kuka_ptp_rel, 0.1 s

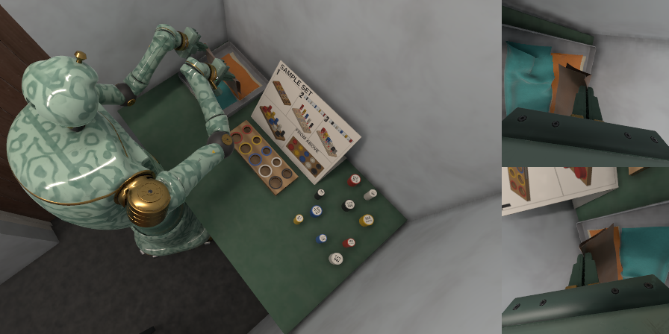R joints 68 -4 -70 76 49 -112 21, 596 47 178, 69 -11 -71, -71 10 -70, 2. L joints 35 10 -6 102 44 -102 124, 616 241 178, 69 -7 -72, 71 -10 70, 2. Torso joints 345. Base. Camera 144 -553 1164, 23 25 -94, 72 -69 -1

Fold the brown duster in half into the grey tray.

R: PTP_REL {A1 0.45, A2 -0.34, A3 -0.28, A4 -1.75, A5 -0.52, A6 1.83, A7 -1.00}
R: GRIP(0.0)
L: PTP_REL {A1 0.66, A2 0.03, A3 -0.25, A4 -1.54, A5 -0.47, A6 1.24, A7 -0.59}
L: GRIP(0.0)
